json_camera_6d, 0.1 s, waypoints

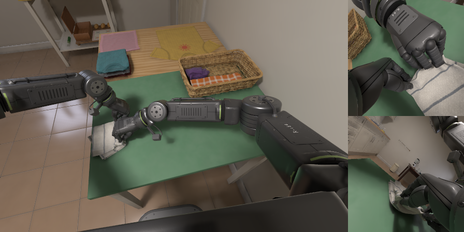R -201 88 590, -41 59 70, -89 -8 -45, 0, tips 11 31 105, 18 41 105, 3 43 106, -10 38 102, -23 40 92. L -223 19 638, -36 61 71, -90 -2 -43, 0, tips 12 -29 106, 19 -42 105, 3 -42 106, -11 -38 102, -23 -40 92. Base. Head -8 55. Camera 1372, 0 -57 -82
{"right": {"position": [-0.201, 0.088, 0.590], "rotation": [0.213, 0.803, -0.556, -0.889, -0.076, -0.452], "gripper": 0.000, "thumb": [0.011, 0.031, 0.105], "index": [0.018, 0.041, 0.105], "middle": [0.003, 0.043, 0.106], "ring": [-0.010, 0.038, 0.102], "little": [-0.023, 0.040, 0.092]}, "left": {"position": [-0.223, 0.019, 0.638], "rotation": [0.248, 0.793, -0.556, -0.901, -0.022, -0.433], "gripper": 0.000, "thumb": [0.012, -0.029, 0.106], "index": [0.019, -0.042, 0.105], "middle": [0.003, -0.042, 0.106], "ring": [-0.011, -0.038, 0.102], "little": [-0.023, -0.040, 0.092]}, "base": [0.000, 0.000, 0.000], "head": [-0.139, 0.958]}

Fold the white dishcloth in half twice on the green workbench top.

{"right": {"position": [-0.168, 0.084, 0.601], "rotation": [0.212, 0.802, -0.559, -0.886, -0.083, -0.456], "gripper": 0.000, "thumb": [0.014, 0.048, 0.100], "index": [0.017, 0.034, 0.102], "middle": [0.004, 0.038, 0.103], "ring": [-0.011, 0.039, 0.102], "little": [-0.023, 0.041, 0.092]}, "left": {"position": [-0.190, 0.016, 0.648], "rotation": [0.249, 0.795, -0.554, -0.906, -0.012, -0.424], "gripper": 0.000, "thumb": [0.014, -0.047, 0.101], "index": [0.017, -0.032, 0.102], "middle": [0.004, -0.036, 0.103], "ring": [-0.011, -0.038, 0.102], "little": [-0.023, -0.040, 0.092]}, "base": [0.000, 0.000, 0.000], "head": [-0.131, 0.955]}
